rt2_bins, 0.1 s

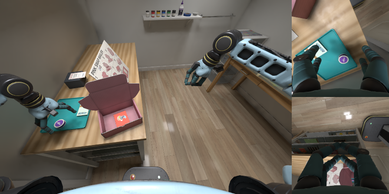R 521 -235 200, 14 21 -97, -99 0 -14, 0, tips 19 -7 130, 19 6 131, -19 6 130, -19 -7 130. L 351 415 117, 0 -1 -100, -90 44 0, 103, tips 19 60 131, 19 -59 131, -19 -60 131, -19 60 131. Base. Head 0 50. Camera 129 0 549, 64 0 -77, 0 -100 0

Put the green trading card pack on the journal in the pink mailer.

0 128 128 128 128 128 128 255 128 128 128 128 128 128 128 128 128 128 128 128 149 123 129 128 128 152 21 128 128 128 128 128 128 128 128 128 128 128 128 128 128 128 128 128
